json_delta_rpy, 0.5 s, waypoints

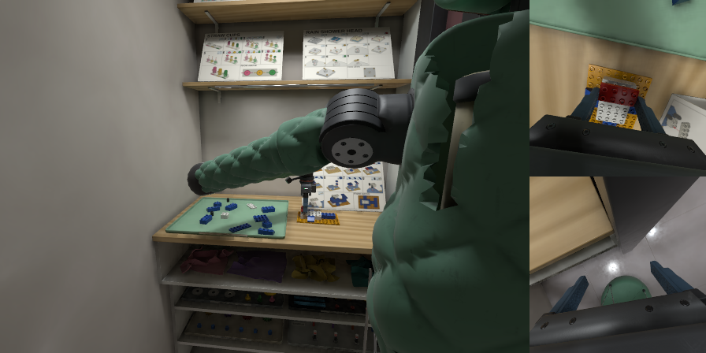R 423 -61 24, 34 0 -94, 0 -100 0, 110. L 676 440 54, 0 0 -100, 99 16 0, 63. Base. Camera -505 241 472, 92 32 -22, 32 -95 0

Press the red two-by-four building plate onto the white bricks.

{"right": {"position": {"x": -0.1, "y": -0.1, "z": 0.1}, "rotation": {"roll": 0.2, "pitch": 0.5, "yaw": -0.1}}, "left": {"position": {"x": -0.7, "y": 0.2, "z": -11.2}, "rotation": {"roll": 0.1, "pitch": -1.1, "yaw": 0.0}, "grip": 0.48}, "base": {"forward": 0.3, "left": -0.7, "turn_left": 0.0}}
